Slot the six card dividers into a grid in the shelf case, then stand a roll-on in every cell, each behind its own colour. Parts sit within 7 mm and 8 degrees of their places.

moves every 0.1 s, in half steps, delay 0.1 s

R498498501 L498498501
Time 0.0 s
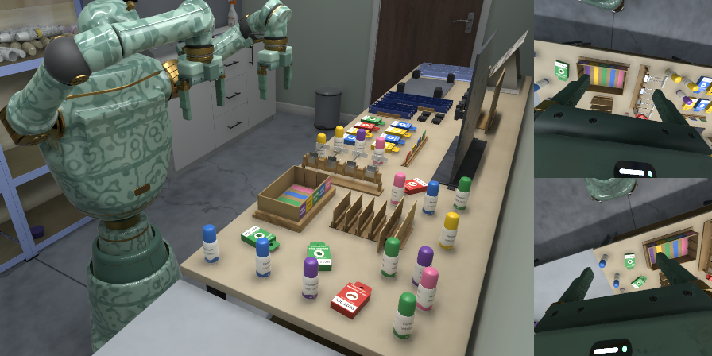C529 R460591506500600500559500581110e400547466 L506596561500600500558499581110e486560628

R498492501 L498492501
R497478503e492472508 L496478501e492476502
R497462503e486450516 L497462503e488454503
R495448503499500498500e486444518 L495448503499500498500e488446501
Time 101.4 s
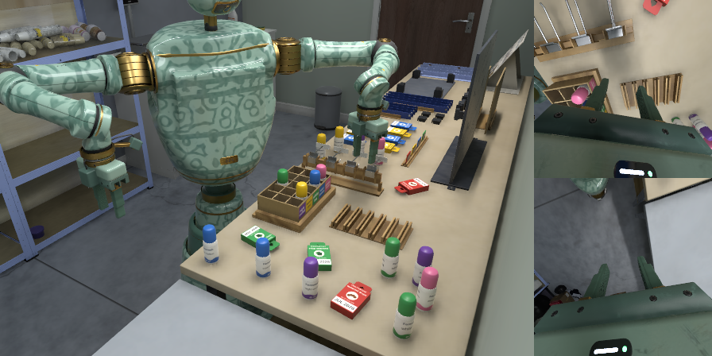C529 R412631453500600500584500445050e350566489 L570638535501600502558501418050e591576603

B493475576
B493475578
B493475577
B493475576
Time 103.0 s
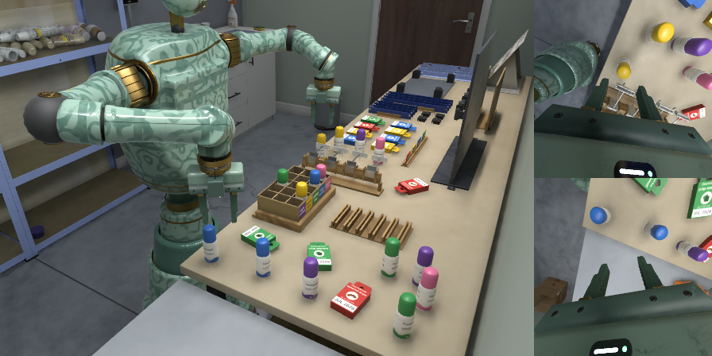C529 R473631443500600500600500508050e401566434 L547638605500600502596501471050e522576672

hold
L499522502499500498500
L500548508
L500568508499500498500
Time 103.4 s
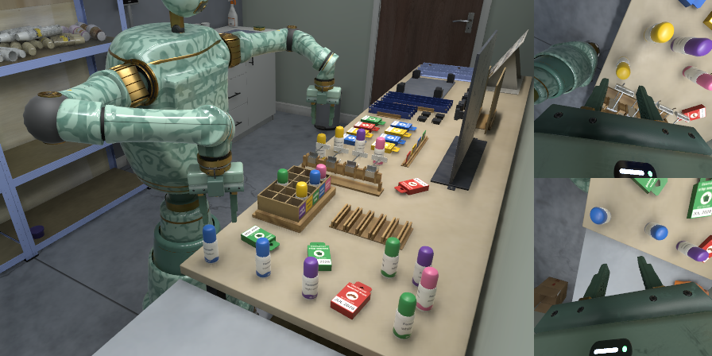C529 R473631443500600500600500508050e401566434 L548640605500600502596500471050e522576672

L500576506
L499560502498500499500
L498536501
L498516501
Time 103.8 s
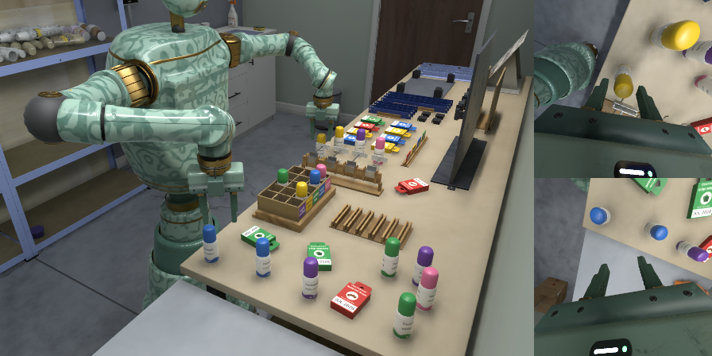C529 R473631443500600500600500508050e401566434 L548655607501600501596500471050e522581671

hold
hold
L501498502500500500476
hold
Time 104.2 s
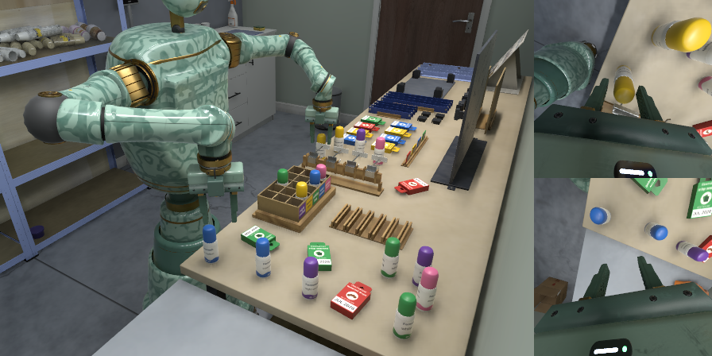C529 R473631443500600500600500508050e401566434 L547657607501600501596499471050e522582671

L500498500
hold
L500494500
L500474500
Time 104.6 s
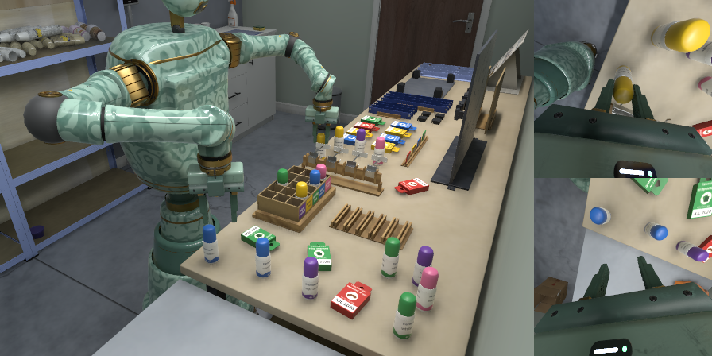C529 R473631443500600500600500508050e401566434 L548657607501600501596499471031e522582671

L498448501
L498418501
L498398501502500499500
L497392495
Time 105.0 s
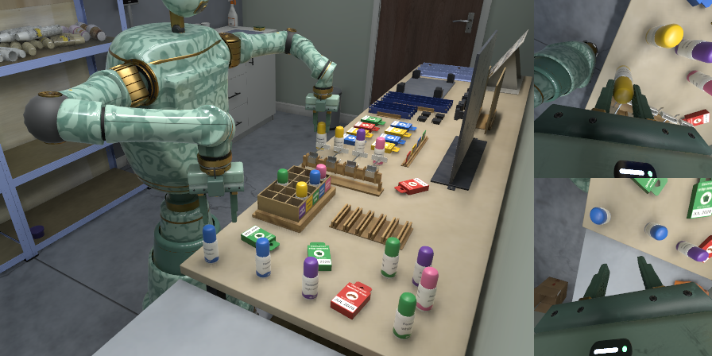C529 R473631443500600500600500508050e401566434 L548643607502600501596499471031e521579673

L489400482
L475426453500492500500e528466466
L460454426500484500500
L451478410501482502500
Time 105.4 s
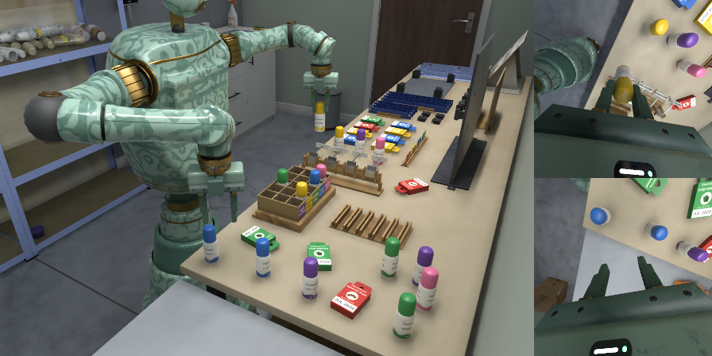C529 R473631443500600500600500508050e401566434 L544624599502600501597498475031e523572670

L450494404501482502500
L447500402499482502500
L447500402498482501500
L447500402498482501500
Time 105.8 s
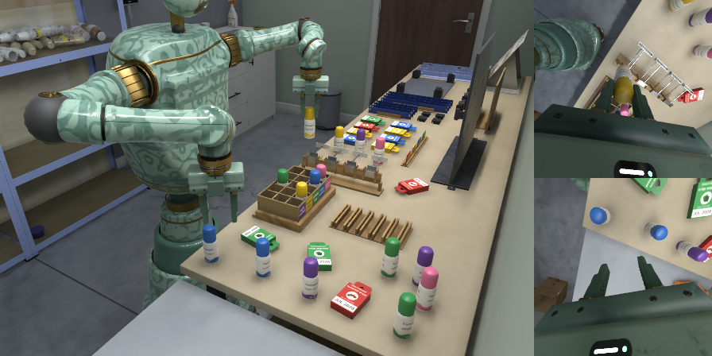C529 R473631443500600500600500508050e401566434 L533622578501600502599499489031e534566652

L447500400499482502500
L447498400499482502500
L447498400498484501500
L447498402498484501500
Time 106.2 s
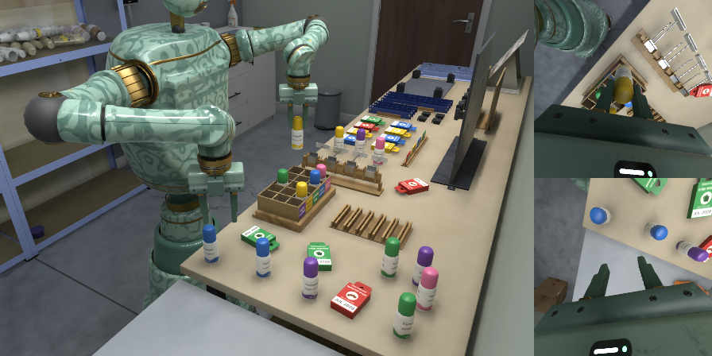C529 R473631443500600500600500508050e401566434 L522622556501600503600499503031e540561627

L447500402498482501500
L448500400498482501500
L450498404498482501500
L458498420498486501500e474500418
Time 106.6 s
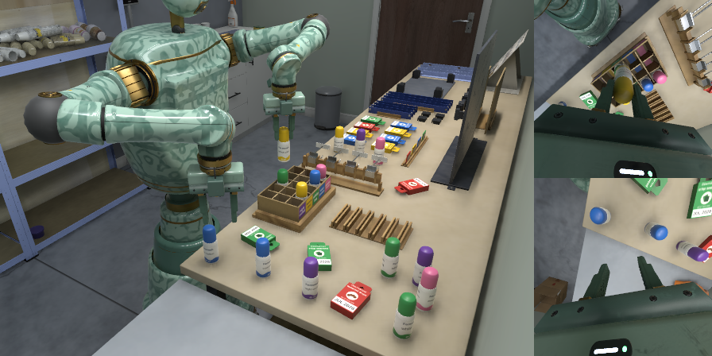C529 R473631443500600500600500508050e401566434 L511622534501600503599498516031e537557602

L468500442499490502500
L484500471
L495500491498498501500
hold
